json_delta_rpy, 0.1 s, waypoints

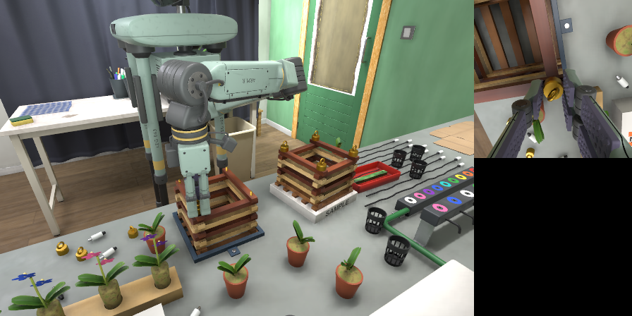R 668 -166 139, 0 0 -100, 98 -20 0, 22. Base. Camera 1097 -297 471, -79 41 -46, 47 88 -1

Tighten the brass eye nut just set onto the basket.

{"arm": {"position": {"x": 0.5, "y": 0.5, "z": 0.2}, "rotation": {"roll": -0.4, "pitch": 0.0, "yaw": -56.3}, "grip": 0.15}, "base": {"forward": -0.1, "left": -0.3, "turn_left": 0.0}}
